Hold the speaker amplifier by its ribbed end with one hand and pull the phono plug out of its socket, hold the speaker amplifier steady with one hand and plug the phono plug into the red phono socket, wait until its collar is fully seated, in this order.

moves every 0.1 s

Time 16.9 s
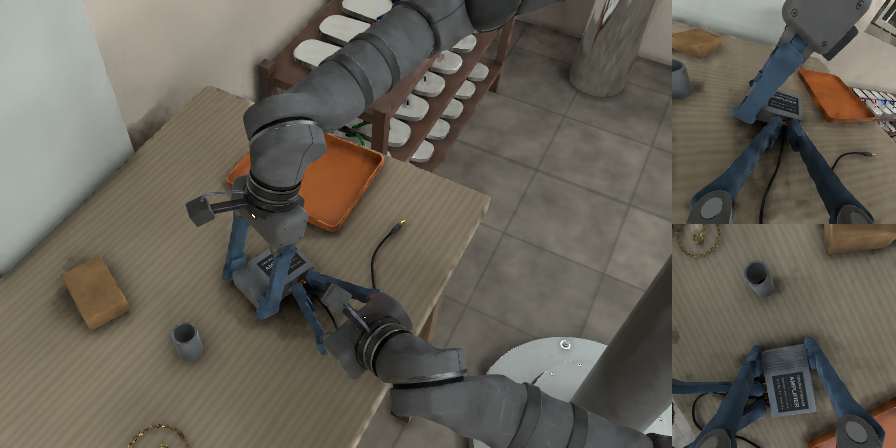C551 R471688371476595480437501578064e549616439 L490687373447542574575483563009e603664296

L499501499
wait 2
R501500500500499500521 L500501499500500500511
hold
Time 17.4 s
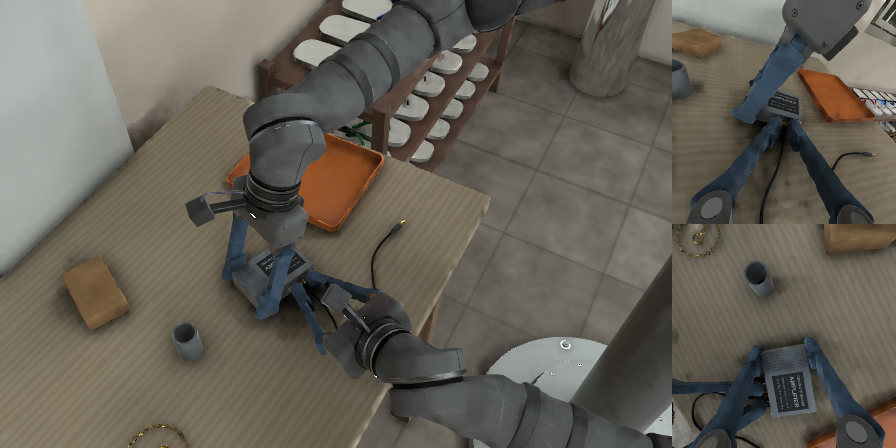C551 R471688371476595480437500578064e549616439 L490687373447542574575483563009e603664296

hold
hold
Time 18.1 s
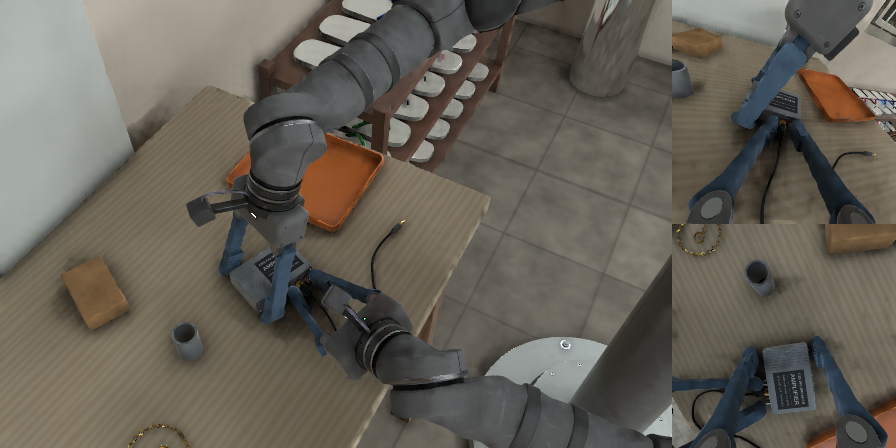C551 R471688371476595480436500577085e549616439 L490687372447542574575483563020e603664296

R502486502 L509481490497500499500
R504472505 L513476485493501499500
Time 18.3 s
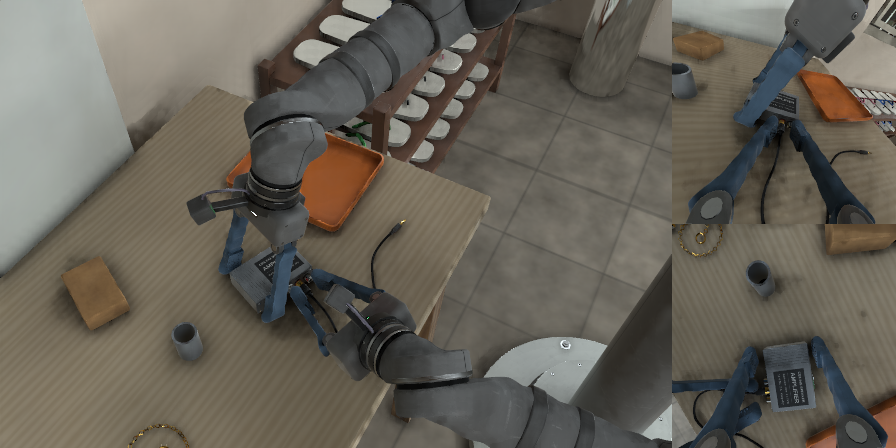C551 R471687371476595480436500577085e549616440 L491685371448543573575483564020e603663294

R507459507 L516473482488501499500
R509449508 L517473480484502498500
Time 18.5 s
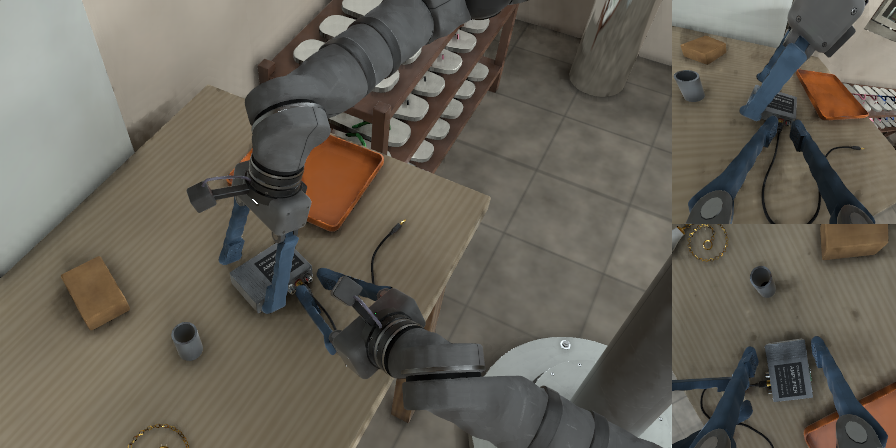C551 R472683372476595480436500577085e547613444 L493681369448546572575485564020e604661289

R510446509 L518474480482502498500
R508452508 L515477481483501498500
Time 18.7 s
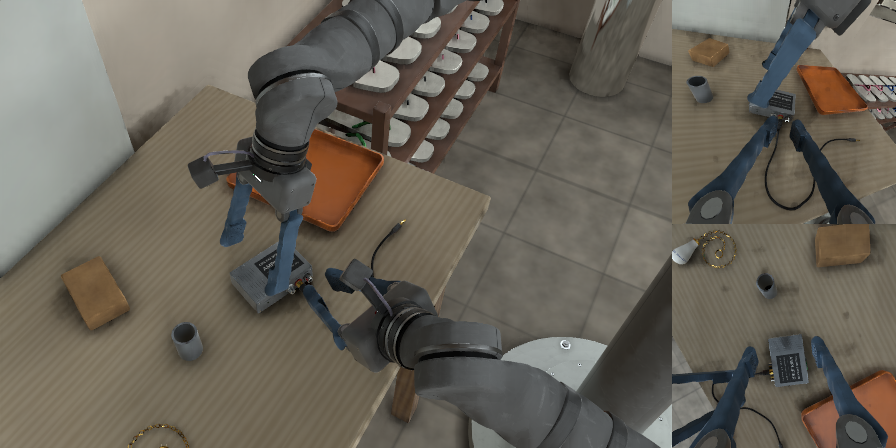C551 R474672374475595480436500577085e546609448 L496675364449555566576493565020e602657283

R507463506 L512483485486501498500
R505476504 L508489490491501499500
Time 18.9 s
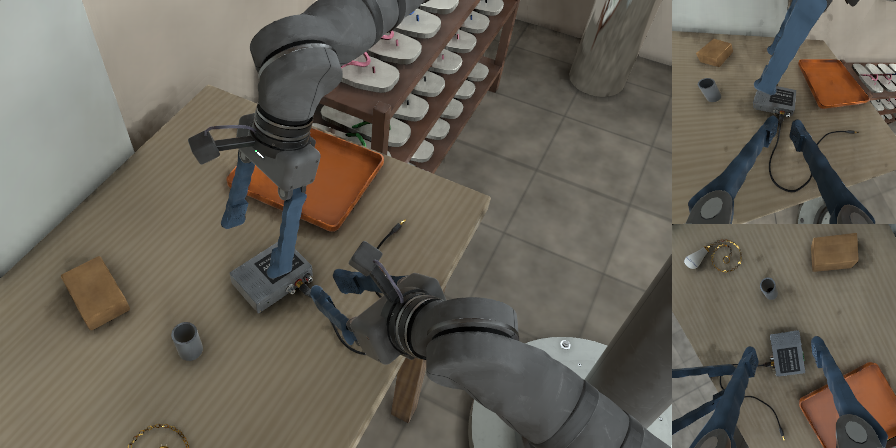C551 R475665375476595480436500577085e545605451 L499672362450561561576498565020e601653279

R502487502 L504494495495501499500
L502498498
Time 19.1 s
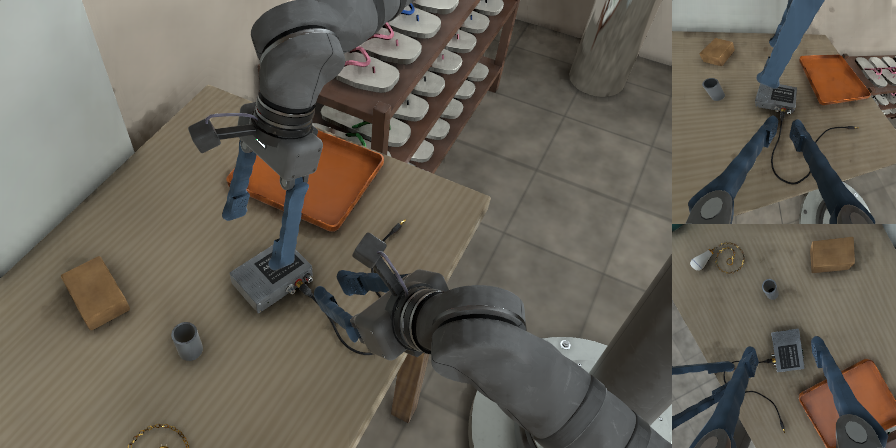C551 R475662375476595480436500577085e545603452 L500671360450563559576500565020e600651278

hold
hold
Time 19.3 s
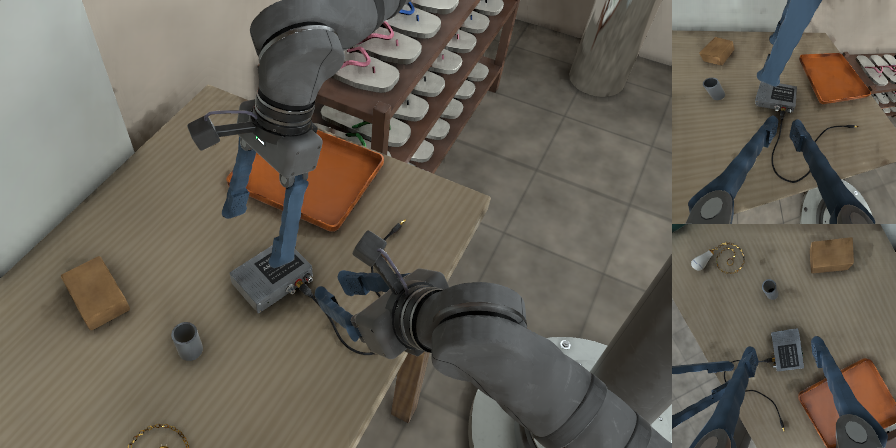C551 R475662375476595480436500577085e545603452 L500670360450564559576500564020e599651277

hold
hold
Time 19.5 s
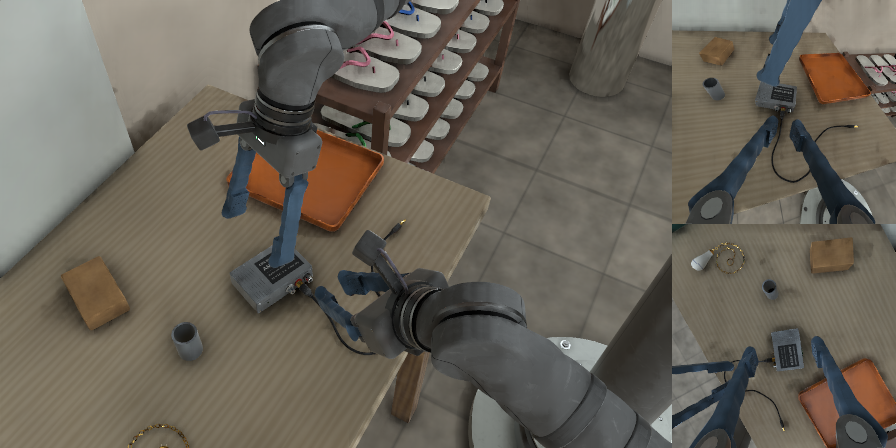C551 R475662375476595480436500577085e545603452 L500670360451564559577500564020e599651277

hold
hold
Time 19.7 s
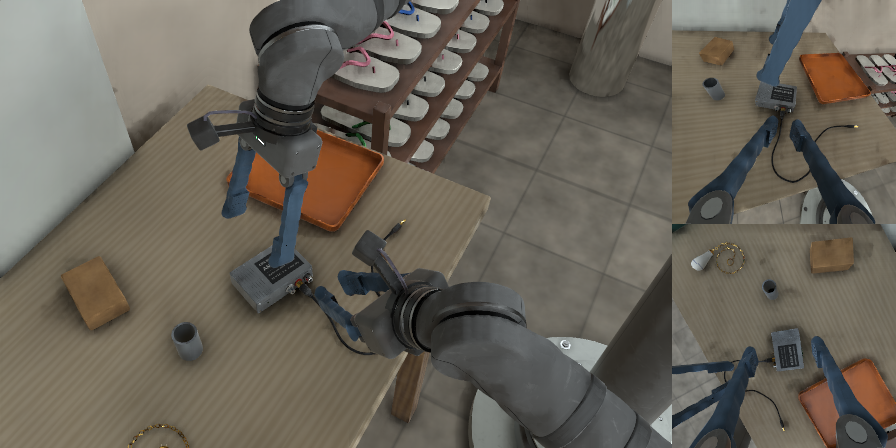C551 R475662375476595480436500577085e545603452 L500670360451564559577500564020e599651277

hold
hold
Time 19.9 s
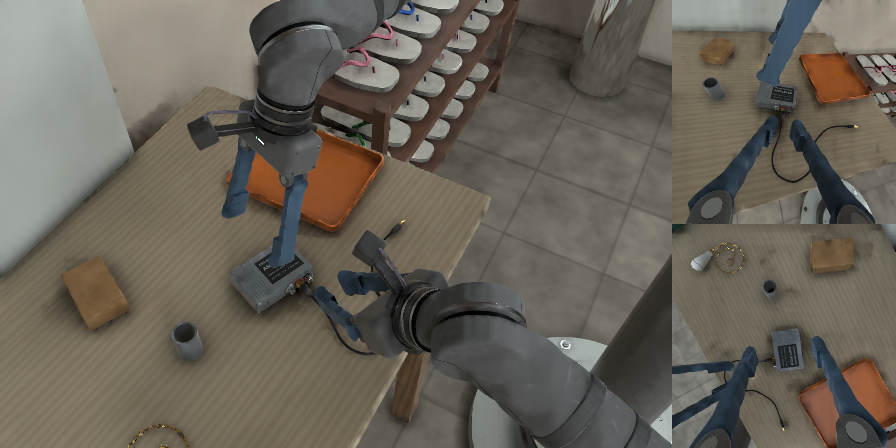C551 R475662375476595480436500577085e545603452 L500670360451564559577500564020e599651277

hold
hold
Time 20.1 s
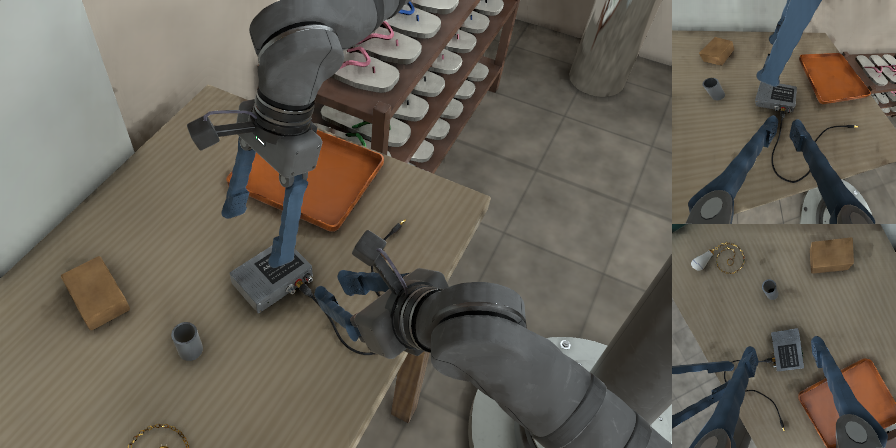C551 R475662375476595480436500577085e545603452 L500670360451564559577500564020e599651277

hold
hold
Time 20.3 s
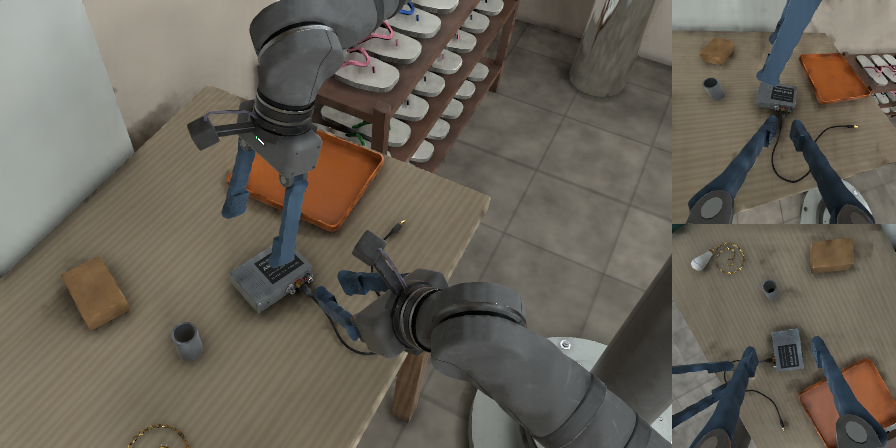C551 R475662375476595480436500577085e545603452 L500670360451564559577500564020e599651277

hold
hold
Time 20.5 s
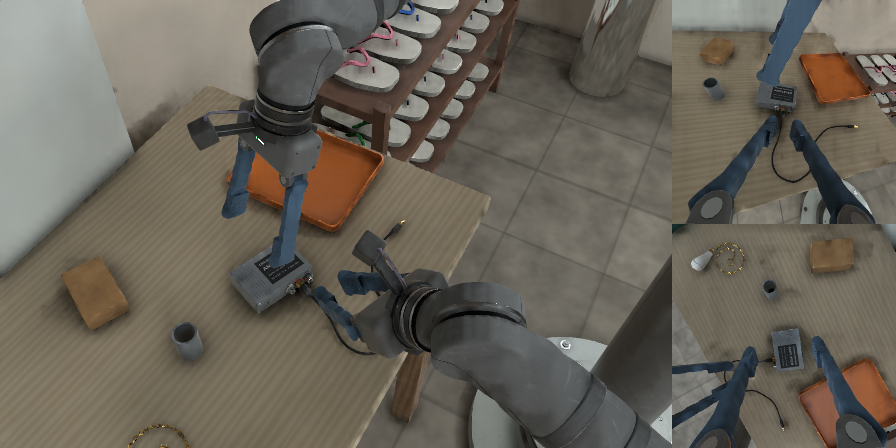C551 R475662375476595480436500577085e545603452 L500670360451564559577500564020e599651277

hold
hold
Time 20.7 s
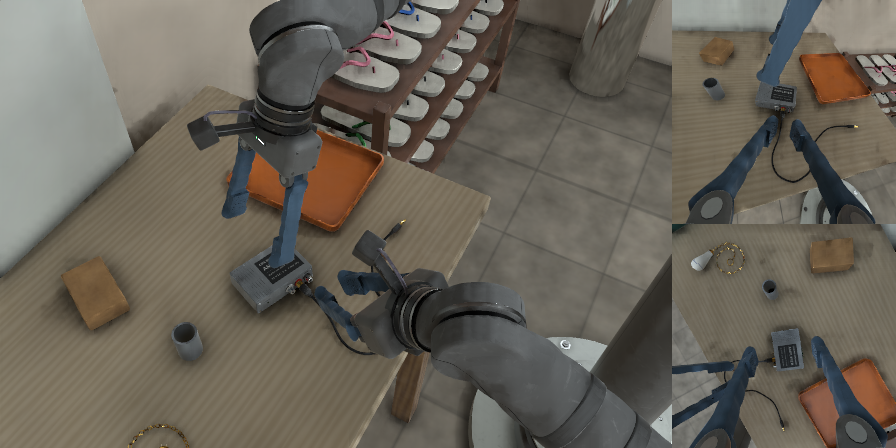C551 R475662375476595480436500577085e545603452 L500670360451564559577500564020e599651277

done
